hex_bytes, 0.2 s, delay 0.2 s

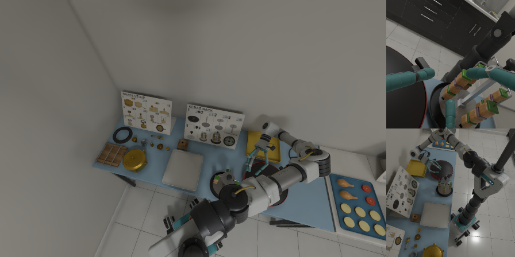R 349 938 286, -44 39 -81, -89 -8 45, 52, tips 0 -33 200, 28 16 199, -28 16 199. Base. Camera 1132, 0 85 53, 100 1 0

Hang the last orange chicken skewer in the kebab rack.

8427DC76B800800800B3B800800800800800800800800800800800800
